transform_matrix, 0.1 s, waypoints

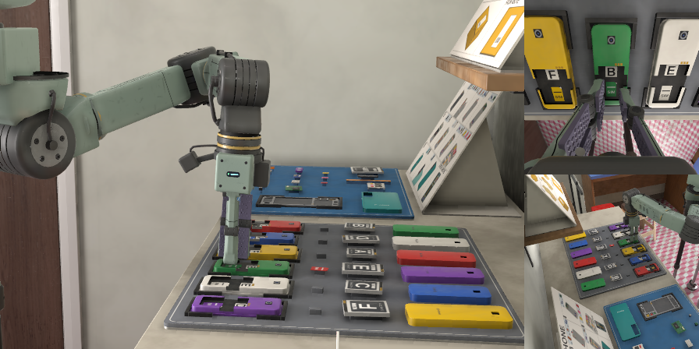R 546 -109 42, -6 1 -100, -14 -99 0, 20. Base. Camera 551 -1239 369, 3 98 -19, 100 -3 1
matrix: 0.988 -0.141 -0.060 0.546 -0.141 -0.990 0.006 -0.109 -0.060 0.002 -0.998 0.042; gripper: 0.020
base: 0.000 0.000 0.000

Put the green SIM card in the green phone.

matrix: 0.969 -0.138 -0.203 0.541 -0.135 -0.990 0.030 -0.114 -0.205 -0.001 -0.979 0.046; gripper: 0.025
base: 0.000 0.001 0.000
